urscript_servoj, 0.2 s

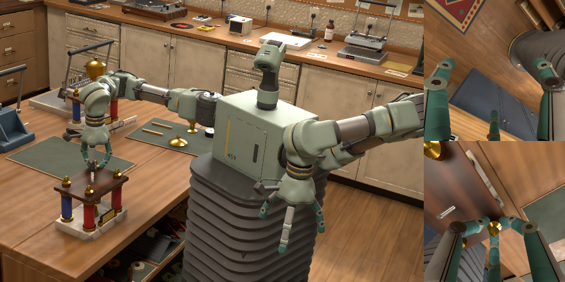R joints 90 73 -79 119 -128 124 -42, 386 -378 166, -1 0 -100, -70 -71 0, 20, tips 0 -18 147, 15 9 146, -16 9 146. L joints -2 130 12 122 -78 91 -84, 326 364 302, 0 0 -100, 0 -100 0, 142, tips 0 82 147, 71 -41 147, -71 -41 147. Torso joints 305. Base. Camera 1268 1001 1019, -65 -64 -41, -73 68 9
servoj([1.5638, 1.2757, -1.3725, 2.0833, -2.2269, 2.1607, -0.7261]) # right
rq_move(219) # right
set_thumb([0.000, -0.018, 0.147]) # right
set_index([0.015, 0.009, 0.146]) # right
set_middle([-0.016, 0.009, 0.146]) # right
servoj([-0.0428, 2.2711, 0.2127, 2.1325, -1.3600, 1.5800, -1.4694]) # left
rq_move(0) # left
set_thumb([0.000, 0.082, 0.147]) # left
set_index([0.071, -0.041, 0.147]) # left
set_middle([-0.071, -0.041, 0.147]) # left
set_torso([0.305])
set_base([0.000, 0.000, 0.0000])

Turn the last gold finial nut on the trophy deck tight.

servoj([1.5058, 1.2781, -1.3009, 2.0901, -2.2557, 2.1864, -0.0077]) # right
rq_move(246) # right
set_thumb([0.000, -0.010, 0.144]) # right
set_index([0.007, 0.004, 0.143]) # right
set_middle([-0.009, 0.004, 0.143]) # right
servoj([-0.0432, 2.2720, 0.2136, 2.1316, -1.3593, 1.5807, -1.4700]) # left
set_base([0.000, 0.000, -0.0001])
